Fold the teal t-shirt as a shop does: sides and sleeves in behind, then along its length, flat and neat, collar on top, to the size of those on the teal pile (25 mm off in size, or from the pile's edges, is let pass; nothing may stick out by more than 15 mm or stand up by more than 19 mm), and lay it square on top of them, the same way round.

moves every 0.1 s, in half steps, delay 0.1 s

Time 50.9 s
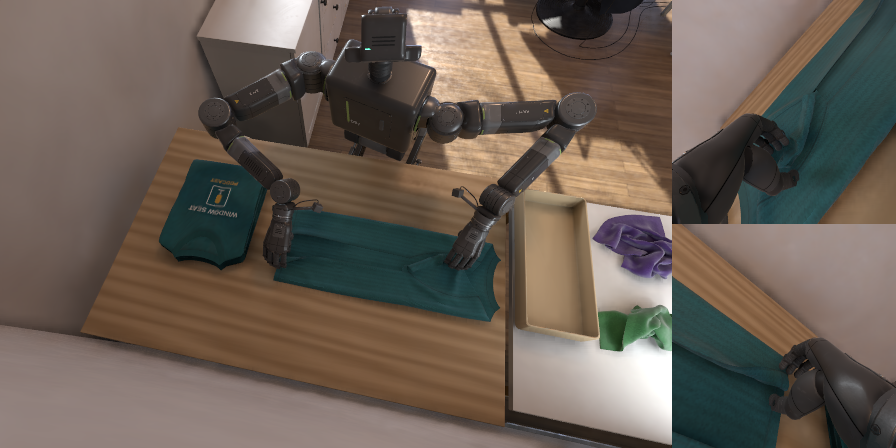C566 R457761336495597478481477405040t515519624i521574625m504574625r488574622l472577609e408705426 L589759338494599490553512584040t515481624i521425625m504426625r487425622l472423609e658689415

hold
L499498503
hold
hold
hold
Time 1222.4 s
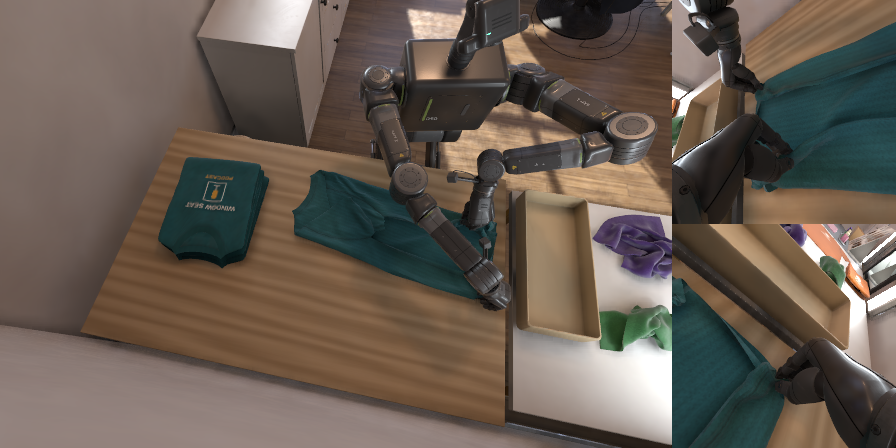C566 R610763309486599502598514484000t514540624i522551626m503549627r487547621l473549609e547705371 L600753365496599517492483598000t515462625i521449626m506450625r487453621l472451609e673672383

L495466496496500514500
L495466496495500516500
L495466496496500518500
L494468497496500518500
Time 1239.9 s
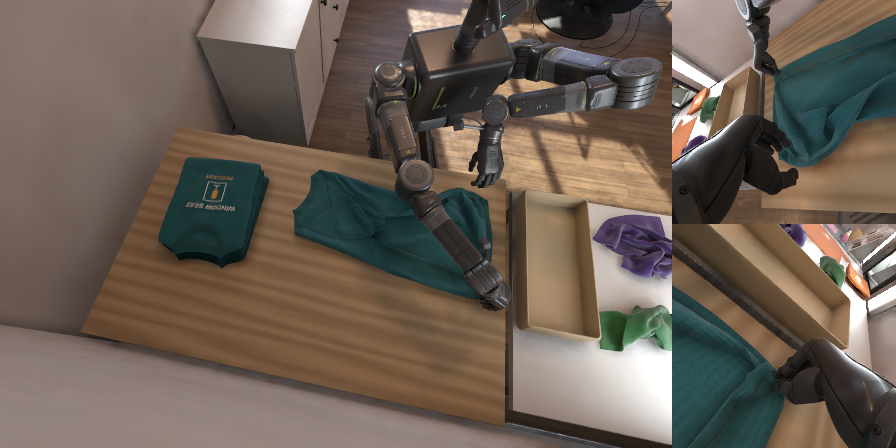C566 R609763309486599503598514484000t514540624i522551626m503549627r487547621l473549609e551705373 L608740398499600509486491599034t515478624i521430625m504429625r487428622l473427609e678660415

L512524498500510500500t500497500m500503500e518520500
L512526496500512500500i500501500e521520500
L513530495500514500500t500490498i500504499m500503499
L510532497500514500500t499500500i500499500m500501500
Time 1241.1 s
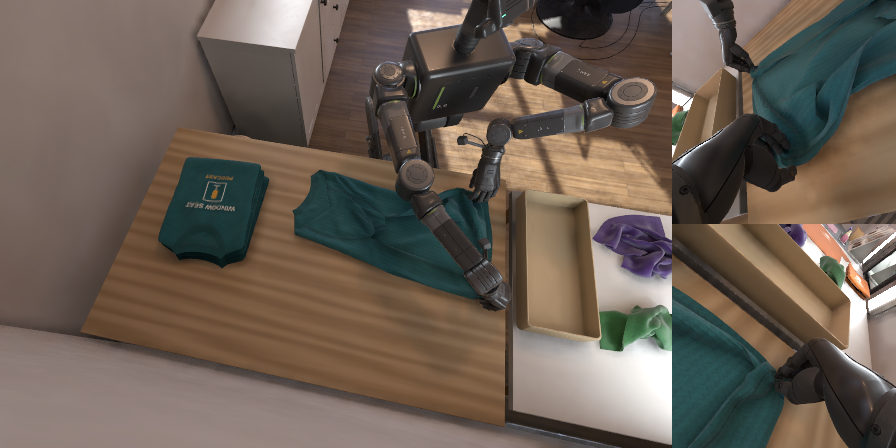C566 R609763309486599503598514484000t514540624i522551626m503549627r487547621l473549609e551705373 L613760395501600509507491599026t515473624i521433626m504433625r487432622l473430609e685674413

L500516500500502500500
L500510500
L499502503
hold
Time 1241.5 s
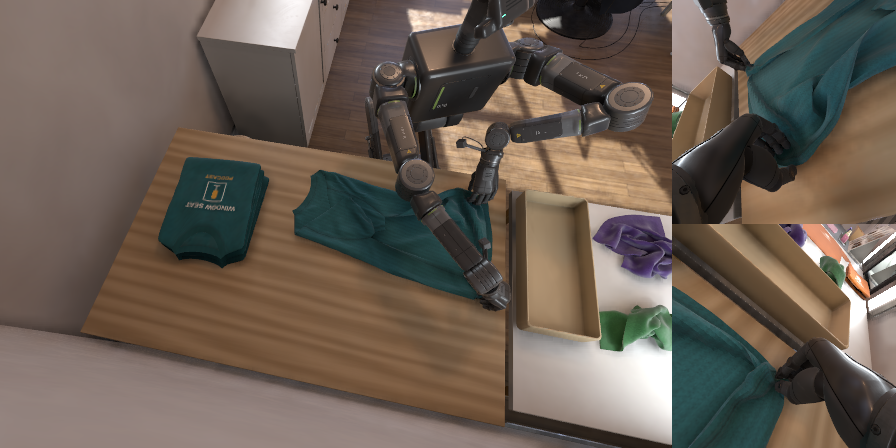C566 R609763309486599503598514484000t514540624i522551626m503549627r487547621l473549609e551705373 L613763395501600509509491599026t515473624i521433626m504433625r487432622l473430609e685677412

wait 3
L498498501
hold
L498498501
hold
hold
L499498503t500496500i500506500m500505500r500505500l500505500
L500496504
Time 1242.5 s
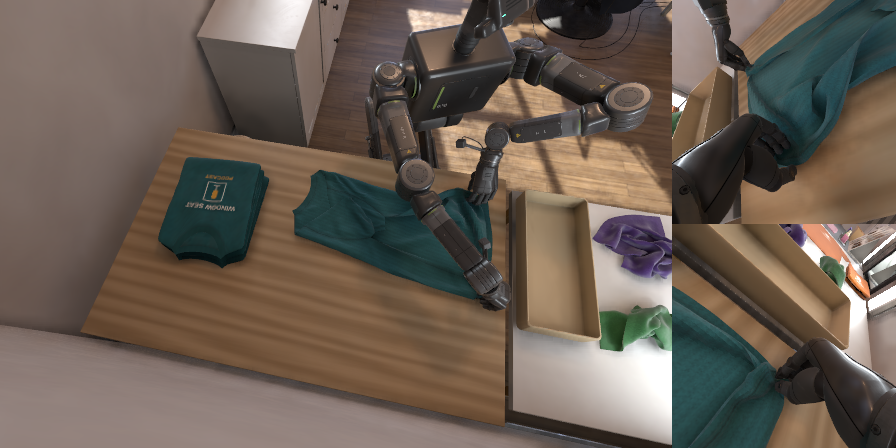C566 R609763309486599503598514484000t514540624i522551626m503549627r487547621l473549609e551705373 L613763395501600509509491599025t515473624i521433626m504433625r487432622l473430609e685677412

L499496507t500496500i500506500m500505500r500506500l500505500
Lt500496500i500506500m500505500r500506500l500505500
L500496504i500506500m500505500r500506500l500505500
L500496504t500496500i500506500m500505500r500506500l500505500
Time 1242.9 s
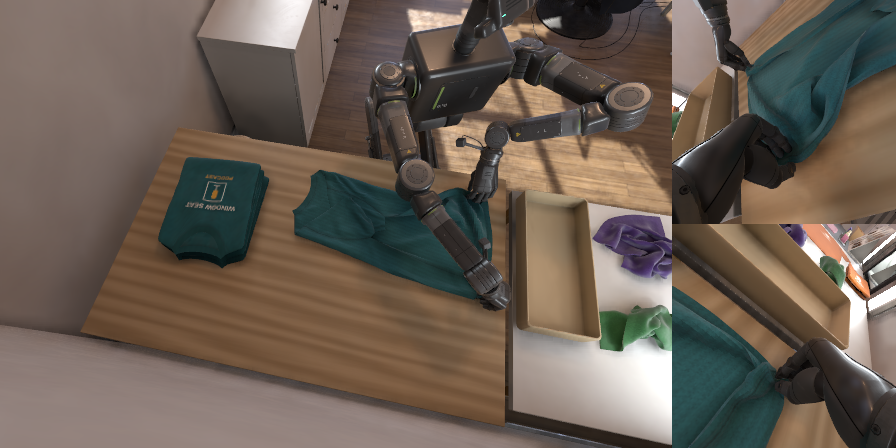C566 R609763309486599503598514484000t514540624i522551626m503549627r487547621l473549609e551705373 L613763396501600509509491599013t515468624i521441626m504440625r487440622l473437609e685677412

L500496504t500496500i500506500m500505500r500506500l500505500
L500498504t500496500i500506499m500505500r500506500l500505500
L500498504t500496500i500507499m500505500r500506500l500505500
L499498507t500496500i500506499m500505500r500506500l500505500
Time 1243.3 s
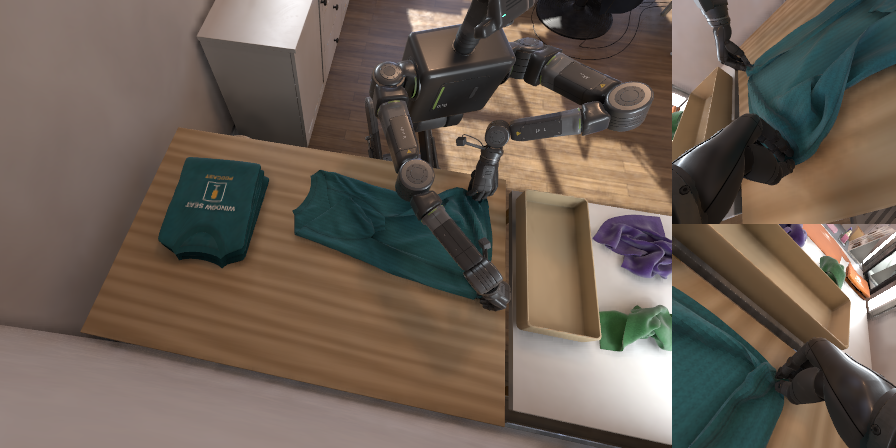C566 R609763309486599503598514484000t514540624i522551626m503549627r487547621l473549609e551705373 L613763396501600509509491599001t515463624i521448625m504446625r487447622l473444609e685676412

Lt500496500m500505500r500505499l500505500
L498498505t500495500m500505500l500505500
Lt500494500
Lt500493500
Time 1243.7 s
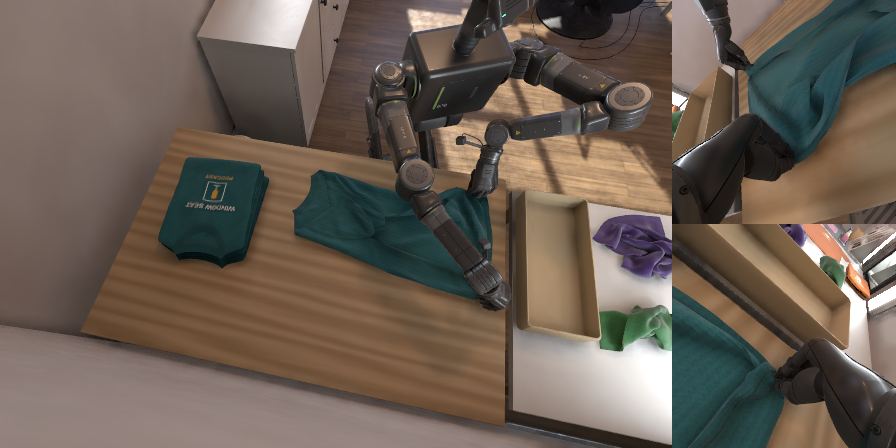C566 R609763309486599503598514484000t514540624i522551626m503549627r487547621l473549609e551705373 L613762397501600509509491599000t515461625i522450625m504452626r487453621l473450609e685676412

Lt500492499
Lt501490496i499505498m501503498
Lt502475490i498514494m501507496
Lt504463482i497521490m501510494
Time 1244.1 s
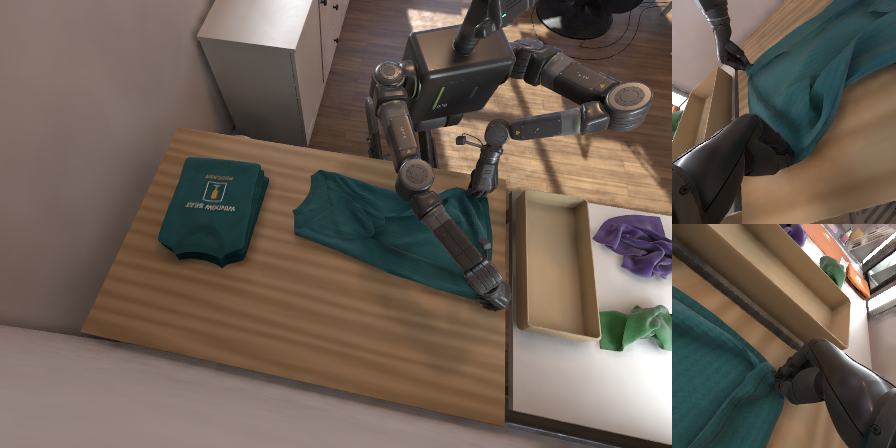C566 R609763309486599503598514484000t514540624i522551626m503549627r487547621l473549609e551705373 L613762397501600509509491599000t515458625i522449626m504453626r487453621l473451609e685676412

Lt505461480i496523489m501511494
hold
Lt505466481
Lt505466481
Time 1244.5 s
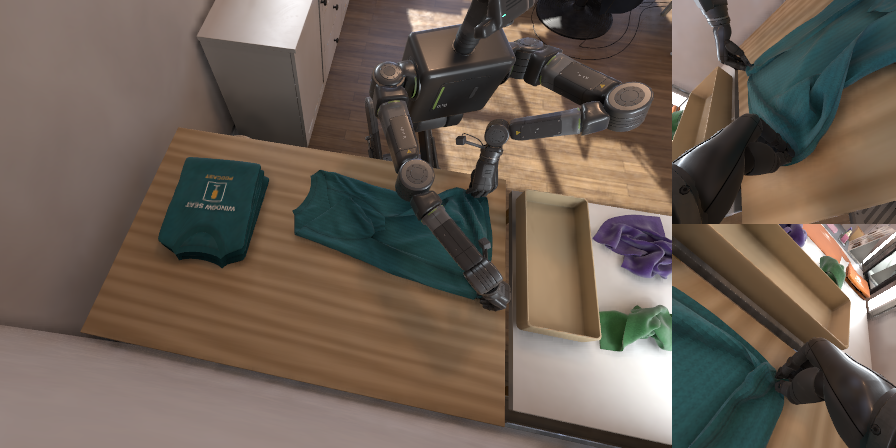C566 R609763309486599503598514484000t514540624i522551626m503549627r487547621l473549609e551705373 L613762397501600509509491599000t514453624i523450626m505453626r487453621l473451609e685676412

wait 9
L503494501
L506488499
L508484498
L507484496
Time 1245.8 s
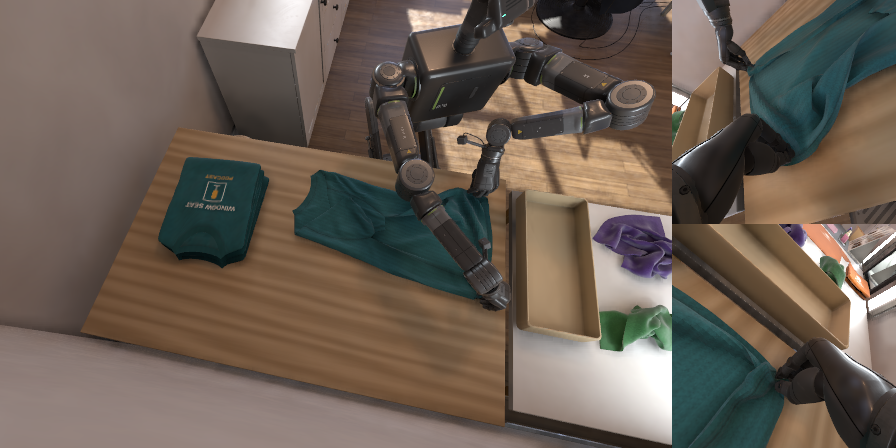C566 R609763309486599503598514484000t514540624i522551626m503549627r487547621l473549609e551705373 L614761397501600509509491599000t514453624i523450626m504453626r487453621l473451609e686676413

L507482496
L508480494t501504501i498500500m500497500r500496500l500498500
L508480494t500505500i499499500m499496500l500496500e507480514
L509480491i500499500
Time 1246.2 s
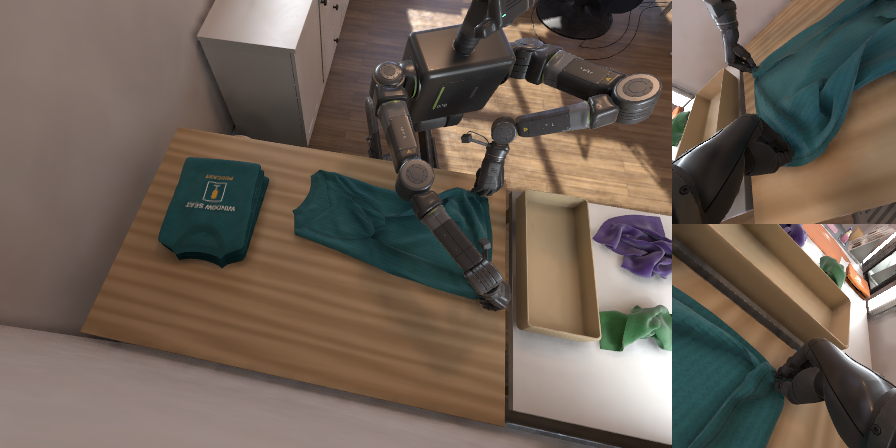C566 R609763309486599503598514484000t514540624i522551626m503549627r487547621l473549609e551705373 L616757396501600509509491599000t514455625i522448626m504452625r487451621l473450609e689673415

L511478490497500499500
L509478491t500498499i501500500
L509478491498498501500i500499500
L509478486498498501500t501497499m500501500
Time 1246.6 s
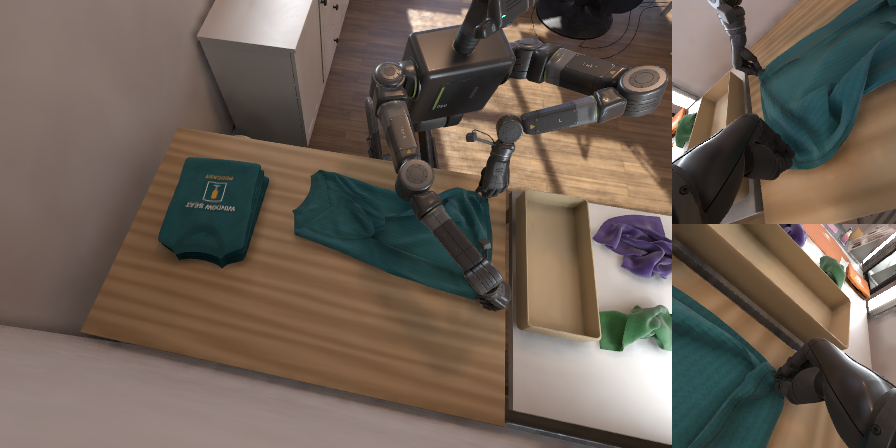C566 R609763309486599503598514484000t514540624i522551626m503549627r487547621l473549609e551705373 L618753393501600508509492599000t513459624i522451625m503449626r487449621l473447609e691669418

L509480486
L506482486497498499500
L506482486
L506482486
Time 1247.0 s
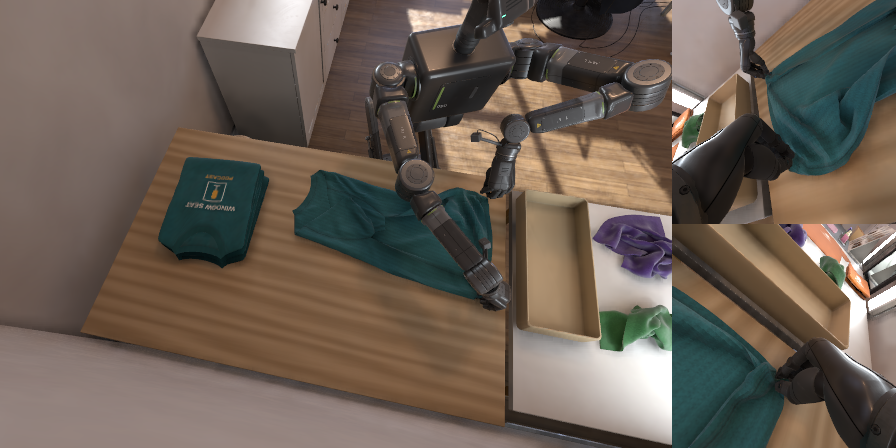C566 R609763309486599503598514484000t514540624i522551626m503549627r487547621l473549609e551705373 L619749390500600506507494600000t513459624i522451625m503449626r487449621l473447609e693667421

L504484486498498501500
L502486487
L503488489
L502490492
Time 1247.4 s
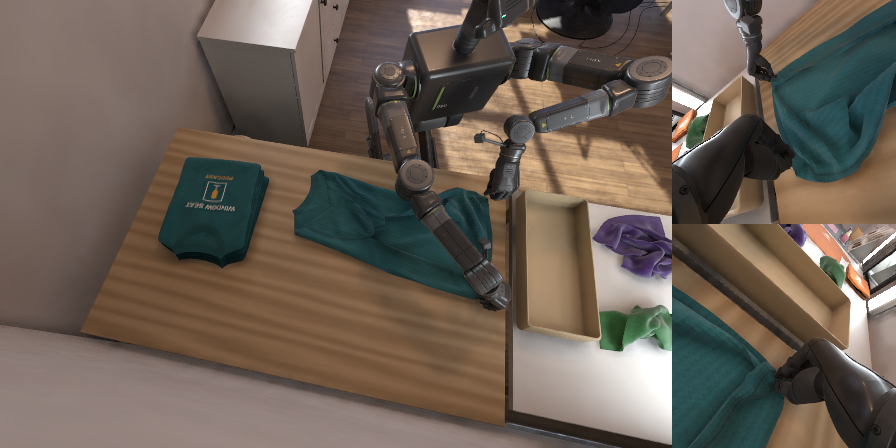C566 R609763309486599503598514484000t514540624i522551626m503549627r487547621l473549609e551705373 L621746386500600506506494600000t513459624i522451625m503449626r487449621l473447609e694666423

L500494496
hold
Lt501498499
hold
Lt501497499
Lt501496499m500501500
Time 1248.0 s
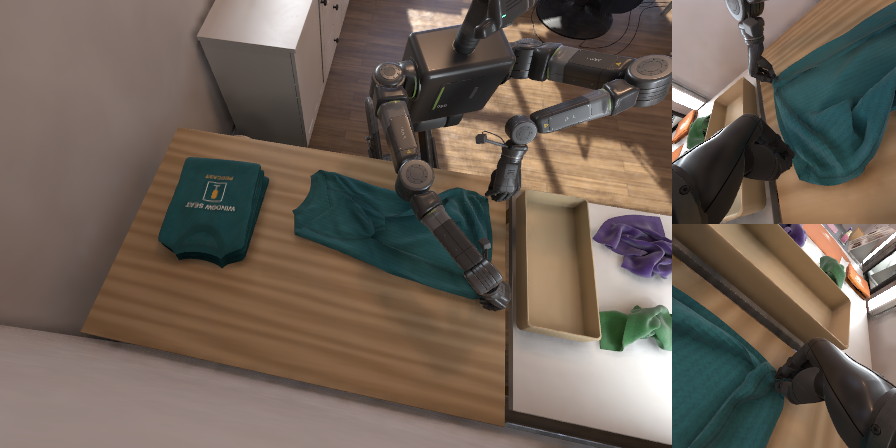C566 R609763309486599503598514484000t514540624i522551626m503549627r487547621l473549609e551705373 L621746385500600505506495600000t513459624i522451625m503450626r487449621l473447609e694666423

hold
hold
Lt501497499
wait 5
Li501498501
hold
hold
Lt501497499
hold
Lt500497499
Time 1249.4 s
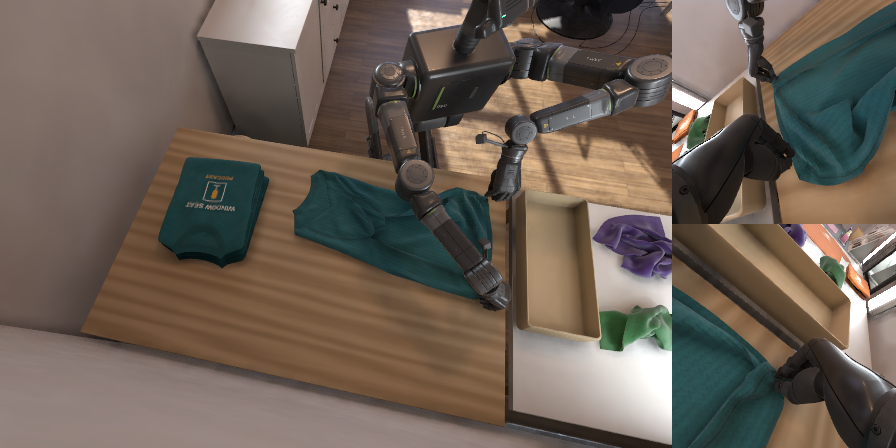C566 R609763309486599503598514484000t514540624i522551626m503549627r487547621l473549609e551705373 L621746385500600505506495600000t513458624i523449626m503450626r487449621l473447609e694666423

hold
Lt500497499i499501499
Lt500496499
hold
hold
Lt501497499
hold
hold
Lt501496499
hold
hold
hold
Lt501497499
Li501498500
hold
hold
hold
hold
hold
hold
hold
hold
hold
hold
hold
hold
hold
hold
hold
hold
hold
hold
hold
hold
hold
Lt501496499
hold
hold
Lt501497499
hold
hold
hold
hold
hold
hold
hold
hold
hold
hold
hold
hold
hold
hold
hold
hold
hold
hold
hold
hold
hold
hold
hold
hold
hold
hold
hold
hold
hold
hold
hold
hold
hold
hold
hold
hold
hold
hold
hold
hold
hold
hold
hold
hold
hold
hold
hold
hold
hold
hold
hold
hold
hold
hold
hold
hold
hold
hold
hold
hold
hold
hold
hold
hold
Lt500497499
hold
hold
hold
hold
hold
hold
hold
hold
hold
Lt501496499
hold
hold
Lt501497499
hold
hold
hold
hold
hold
hold
hold
hold
hold
hold
hold
hold
hold
hold
hold
hold
hold
hold
hold
hold
hold
hold
hold
hold
hold
hold
hold
hold
hold
hold
hold
hold
hold
hold
hold
hold
hold
hold
hold
hold
hold
hold
hold
Lt501496499
hold
hold
Lt501497499
hold
hold
hold
hold
hold
hold
hold
hold
hold
hold
hold
hold
hold
hold
hold
hold
hold
hold
hold
hold
hold
hold
hold
hold
hold
hold
hold
hold
hold
hold
hold
hold
hold
hold
hold
hold
hold
hold
hold
hold
hold
hold
hold
hold
hold
hold
hold
hold
hold
hold
hold
hold
hold
hold
hold
hold
hold
hold
hold
hold
hold
hold
hold
hold
hold
hold
hold
hold
hold
hold
hold
hold
hold
hold
hold
hold
hold
hold
hold
hold
hold
hold
hold
Lt500497499
hold
hold
hold
hold
hold
hold
Lt501496499
hold
hold
Lt501497499
hold
hold
hold
hold
hold
hold
hold
hold
hold
hold
hold
hold
hold
Lt501496499
hold
hold
Lt501497499
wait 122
L501498502499494498500i501497501m500501499
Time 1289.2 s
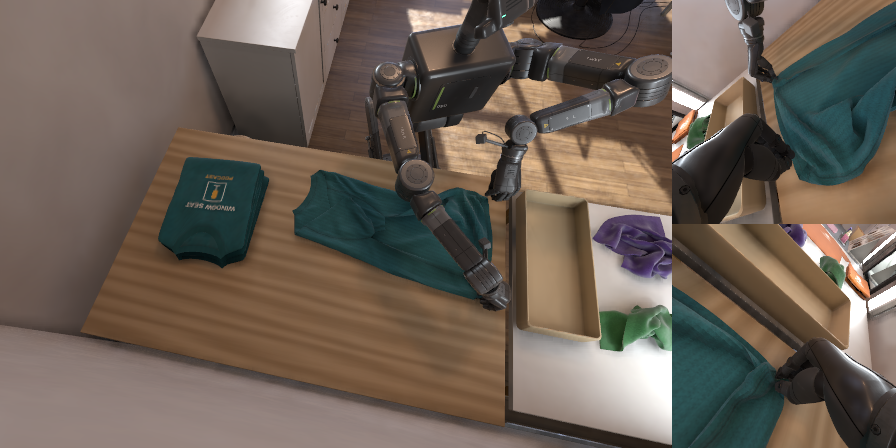C566 R609763309486599503598514484000t514540624i522551626m503549627r487547621l473549609e551705373 L621746385500600505506495600000t512459624i522452625m503450626r487449621l473447609e694666423

L502498504497488499500t501500500i500495502m500498500r500497501l499498500e488492495
L500500504497486499500t500508500i501488502m500493499r500491501l499493500
L500500504500486500500t500517500i501483501m500485500r500484501l499484500
L500500504500484500500t500517500i500483500m501484500r500488500l500487500
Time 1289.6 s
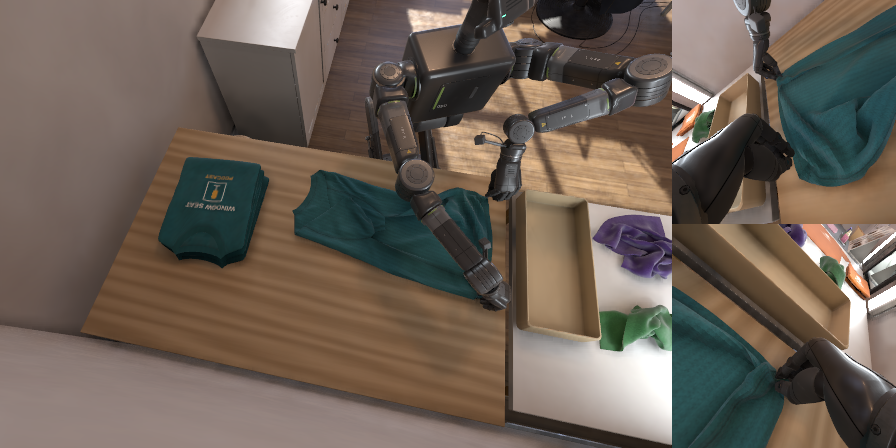C566 R609763309486599503598514484000t514540624i522551626m503549627r487547621l473549609e551705373 L621746386500600504498496600003t513462624i523444627m503446625r487443622l472442609e692665422

L502502504499480498500t501511500i499489499m501488500r500492499
L500504504499478498500r500495499l501495500
L500506504498478501500
L500508504498478501500
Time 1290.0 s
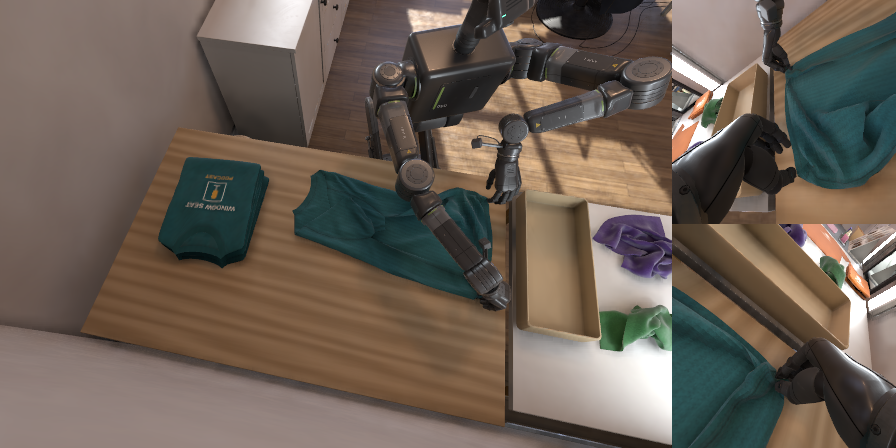C566 R609763309486599503598514484000t514540624i522551626m503549627r487547621l473549609e551705373 L622747386500600504485496599030t513476624i522431626m504432625r487433621l472431609e689665420

L501508506499476498500t501500500
L500510504499474498500t501499501i499500500
L500512504497474499500e474506480
L500514504498476501500e475502484
